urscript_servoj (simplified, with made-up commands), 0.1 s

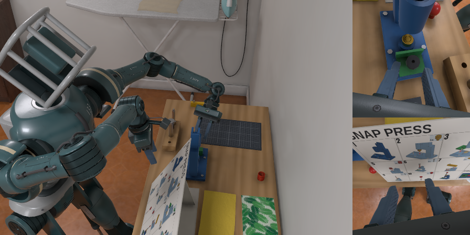R joints 123 4 -97 110 -76 70 -100, 325 92 306, 23 15 -96, 42 -91 -4, 45. L joints 55 79 -78 64 -49 87 -122, 359 491 89, -8 -65 -75, -99 12 0, 36. Torso joints 388. Base. Camera 743 -738 1173, -30 73 -61, 92 38 1
right: servoj([2.1405, 0.0729, -1.6887, 1.9245, -1.3207, 1.2264, -1.7387])
right: rq_move(152)
left: servoj([0.9638, 1.3820, -1.3678, 1.1240, -0.8478, 1.5132, -2.1302])
left: rq_move(171)
set_torso([0.388])
set_base([0.000, 0.000, 0.0000])

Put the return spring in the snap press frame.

left: servoj([0.9954, 1.3701, -1.3443, 1.1206, -0.8521, 1.4519, -1.9431])
set_base([0.000, 0.000, -0.0004])
